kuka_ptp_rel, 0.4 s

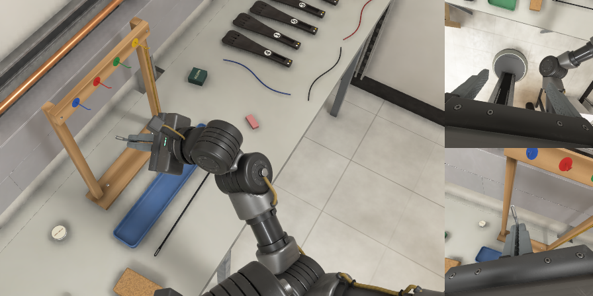R joints 46 -8 26 91 -30 -77 151, 766 -285 298, 87 14 -48, 35 -85 40, 4. L joints 149 -6 -110 98 -50 54 -157, 383 -51 456, 0 0 -100, 0 -100 0, 110. Torso joints 772. Camera 357 22 1079, 28 -43 -86, -84 -54 -1

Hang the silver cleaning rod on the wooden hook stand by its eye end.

R: PTP_REL {A1 0.14, A2 -2.88, A3 3.51, A4 1.47, A5 4.51, A6 11.13, A7 1.77}
R: GRIP(0.0)
